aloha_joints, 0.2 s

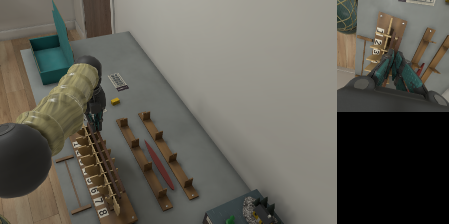R joints 124 49 50 115 104 69 -24, 672 -243 145, 1 0 -100, 98 -18 1, 7. Torso joints 585. Camera 374 -966 948, 47 55 -69, 80 -59 8
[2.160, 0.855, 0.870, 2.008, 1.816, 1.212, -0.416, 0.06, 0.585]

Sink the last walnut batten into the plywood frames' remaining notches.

[2.170, 0.864, 0.863, 2.058, 1.807, 1.205, -0.376, 0.00, 0.585]
